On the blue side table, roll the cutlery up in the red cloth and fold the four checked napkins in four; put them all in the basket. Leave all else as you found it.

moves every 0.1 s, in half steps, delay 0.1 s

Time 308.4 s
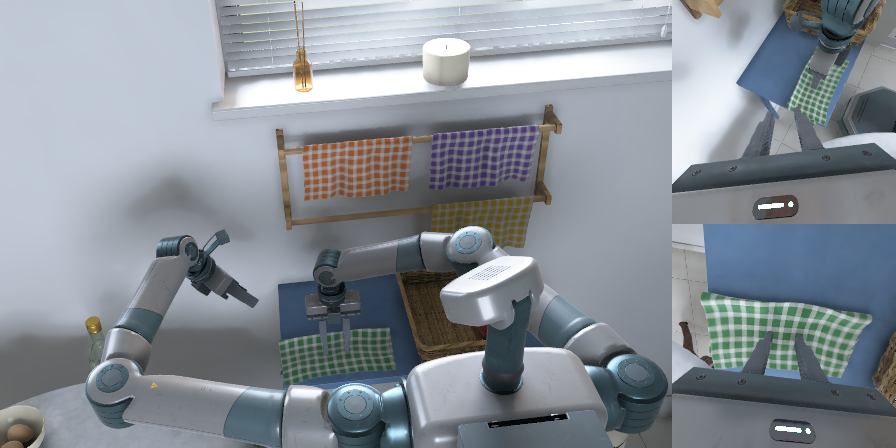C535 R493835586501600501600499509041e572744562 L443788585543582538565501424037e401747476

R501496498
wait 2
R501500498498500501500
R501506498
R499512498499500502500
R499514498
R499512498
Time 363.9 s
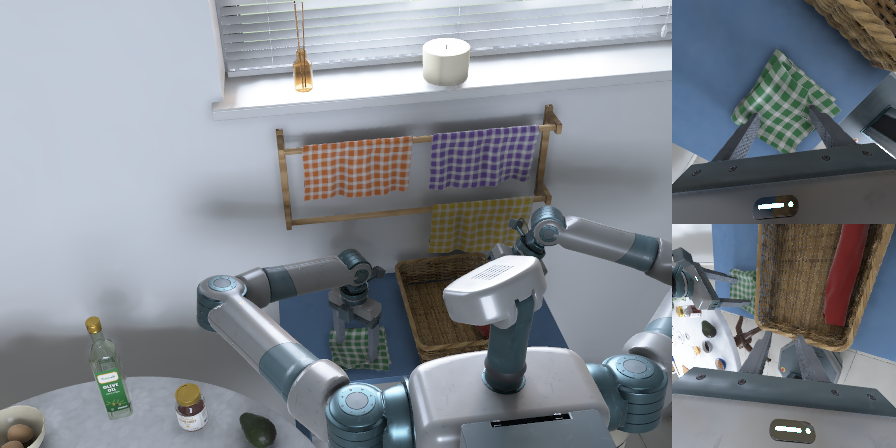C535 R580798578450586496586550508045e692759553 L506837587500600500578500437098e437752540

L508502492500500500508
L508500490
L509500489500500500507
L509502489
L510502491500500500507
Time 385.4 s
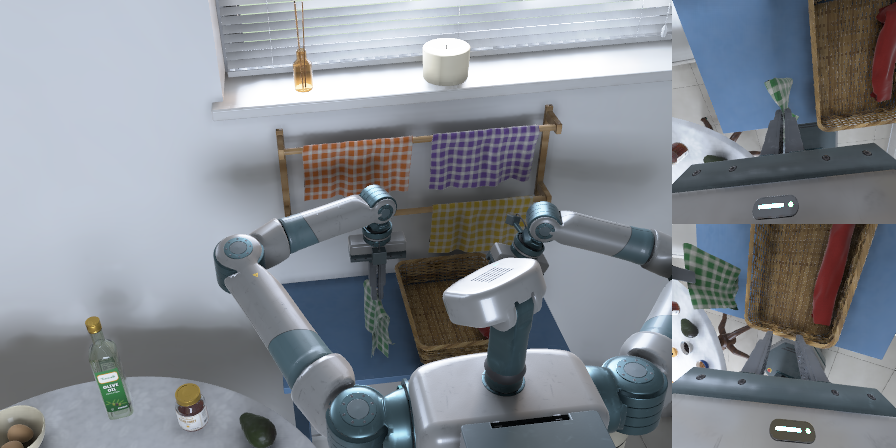C535 R585797578463593501592536514042e690755555 L520796591498600500600502510004e449731546

R555488504521492461500 L529494509e536488519
R559490503519492462497 L529496509501500504500
R561492504521492463500 L533498506
R564494506521492470500 L534498503499500504500
R569496508526488481500 L538500504500500506500
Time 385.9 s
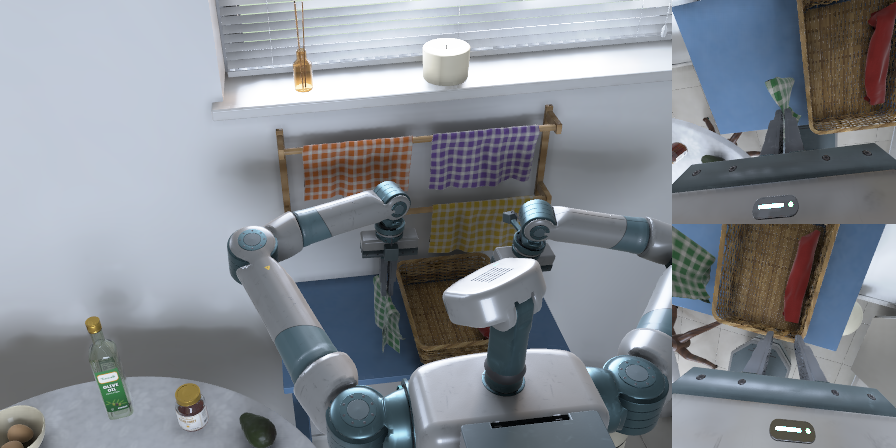C535 R598795579491598515597506524039e687745557 L527795593496600500599504510004e457729550

R574498513528486495500 L541504506500500508500
R581500517531484506500 L547508506500500508500
R585500523532482510497 L551512505500500508500
R584498527532482510500 L553514504500500508500
R577496531532482510500e597522391 L553516504500500508500
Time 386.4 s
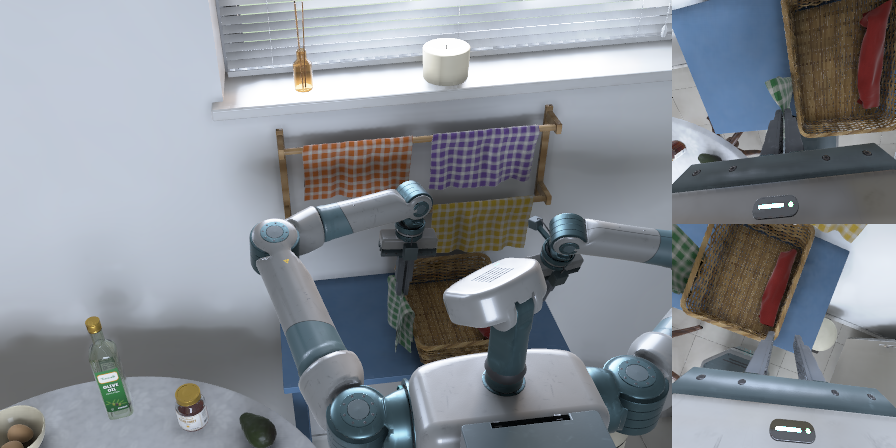C535 R613795583488594533594500534036e700747546 L536797595490600499599510510004e466728554

R567498534533482514500 L551518503498500509500
R559500536533482516500 L549520503499500511500
R555504541534482518500 L549520503501500510500
R550504547534482518500 L549522503501500510500
R545506552534482520500 L547524504500500508500
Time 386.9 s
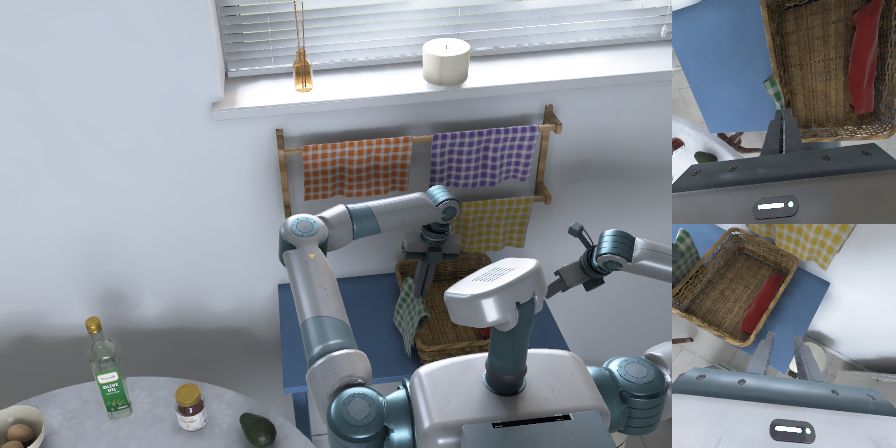C535 R628796592471580553588501547036e722753517 L548801596482598499598518510004e483730560

R540506556534480520497 L546526502500500508500
R534506557534480520500 L544526503500500508500e568512513
R530508556535482522500 L542528501500500508500e567510511
R526508557533482524500 L540528502500500508500
R522508558532482525500 L536528503500500508500
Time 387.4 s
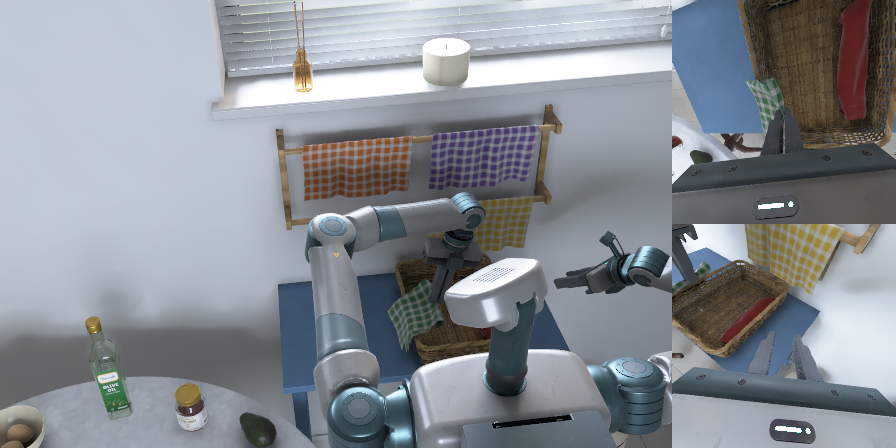C535 R635798603454562563581500558033e728755503 L557807597476597498597524510004e494732562

R520508557529484523500 L532526502500500508500
R514508552526486520500 L527524501500502506500
R512506544522488519500 L523522500500502506500
R506504538519490516500 L518520499
R505504534518492514500 L516518500499500504500
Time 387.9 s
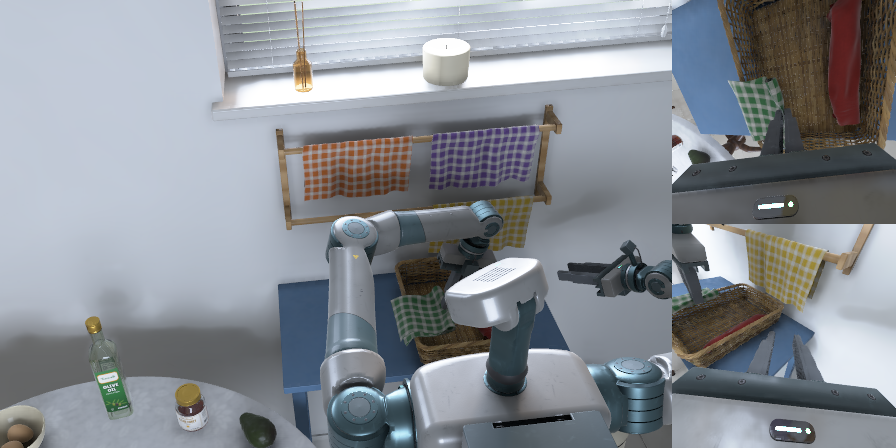C535 R639800614438541567574501568033e728757500 L563813598471596498595529509004e505735564

R500504531516492512500 L515516500501500504500
R500504531516494512500 L515516500501500504500
R497504534516492514500 L516520500502500506500
R494506539517492516500e479584522 L523524500500500506500
R492508546520490520500e469604529 L525532500500500506500
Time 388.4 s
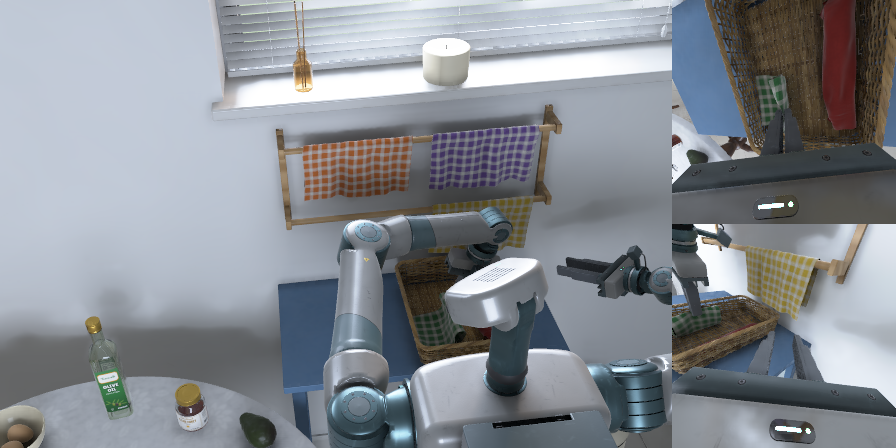C535 R640802622431527567570500572033e727765503 L567817598468595498594532509004e512738564

R489510551520488521500e456624530 L527536501498500509500
R487512551523488523500e443640534 L527538501500500508500
R486512549521488523500e434640532 L527538499500500508500
R485512545518492520500e428628534 L522536498500500506500
R482510540515494517500e429608536 L518532499500500506500
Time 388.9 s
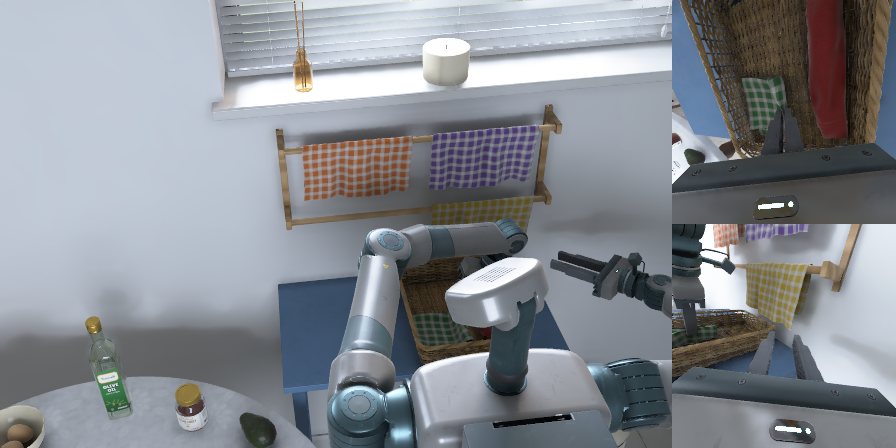C535 R638805633422507563563500578033e718789509 L573825598462592497592538509004e523744563

R477510537512496513500e428594534 L515528500
R474508534510496514500e429582536 L512526499501500504500
R475506530509496512500e432570533 L510522499501500504500
R479504520506498509500e445554525 L506516500
R485502512 L504510499
